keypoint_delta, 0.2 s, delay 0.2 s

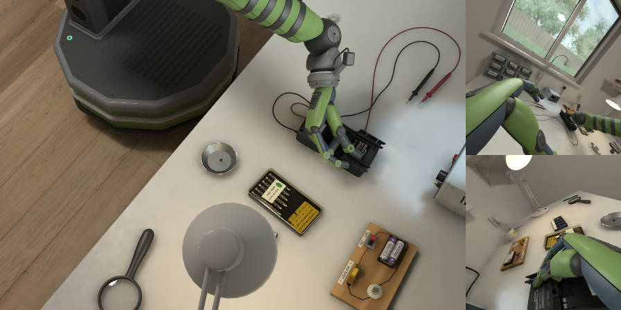R 212 1131 620, 59 56 -59, -74 8 -66, 4, tips 18 29 146, 15 62 144, 6 34 71. L 229 923 1225, -38 41 -83, -87 14 47, 118, tips 15 27 141, 23 -110 144, 6 -110 144. Camera 1178, -2 87 48, 100 3 0

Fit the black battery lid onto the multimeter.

R495494500515504519486506491t498482500i500508500m500498506 L500500500500500500500500500
